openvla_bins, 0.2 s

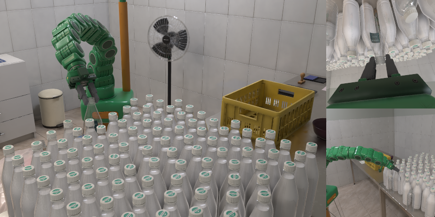R -260 -32 1258, 45 82 -35, 82 -21 54, 30. Camera 1606, 0 -93 -38

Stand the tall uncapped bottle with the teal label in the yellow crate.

128 128 128 128 128 128 77
